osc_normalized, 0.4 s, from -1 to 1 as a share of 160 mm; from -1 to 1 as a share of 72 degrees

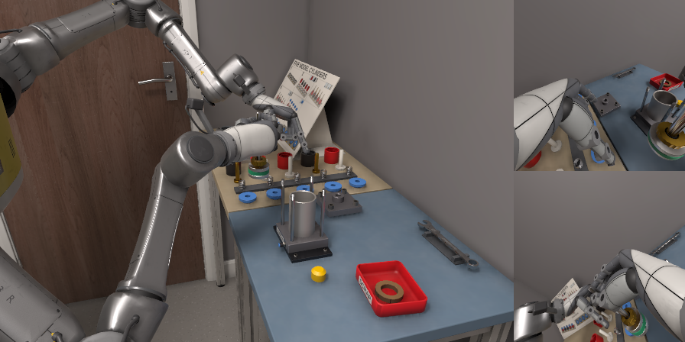R 632 28 256, 29 96 -7, 96 -29 0, 7, tips 16 37 134, 26 60 135, 6 60 135, -11 47 60. L 712 117 148, -8 -44 -90, -98 17 0, 73, tips 9 10 133, 16 -111 135, 6 -47 80, -11 -44 71. Base. Camera 444 -741 500, 21 89 -42, 97 -24 -2

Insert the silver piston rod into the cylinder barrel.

[0.255, -0.426, 0.211, 0.000, 0.000, 0.000, 1.00, 0.000, 0.000, 0.000, 0.000, 0.000, 0.000, 0.000, 0.000, 0.000, 0.000, 0.000, 0.000, 0.027, -0.001, 0.022, 0.011, -0.003, -0.001, -0.40, 0.000, 0.000, 0.000, 0.000, 0.000, 0.000, 0.000, 0.000, 0.000, 0.000, 0.000, 0.000, 0.000, 0.000, 0.000]
